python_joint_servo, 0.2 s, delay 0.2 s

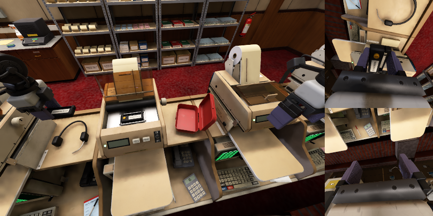R joints 156 72 -126 120 -61 105 -134, 351 -380 404, 0 0 -100, 0 -100 0, 94. L joints 122 44 -122 81 -66 86 -60, 587 336 316, 0 0 -100, 100 0 0, 45. Torso joints 552. Base. Camera 237 -15 649, 65 -13 -75, -19 -98 0
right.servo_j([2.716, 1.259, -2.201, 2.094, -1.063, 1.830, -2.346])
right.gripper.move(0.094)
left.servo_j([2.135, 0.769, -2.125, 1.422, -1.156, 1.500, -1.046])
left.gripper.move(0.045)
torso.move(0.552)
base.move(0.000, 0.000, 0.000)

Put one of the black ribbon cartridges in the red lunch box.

right.servo_j([2.715, 1.258, -2.201, 2.092, -1.064, 1.829, -2.348])
left.servo_j([2.134, 0.767, -2.125, 1.419, -1.155, 1.500, -1.048])
left.gripper.move(0.039)
base.move(-0.001, -0.129, 0.001)
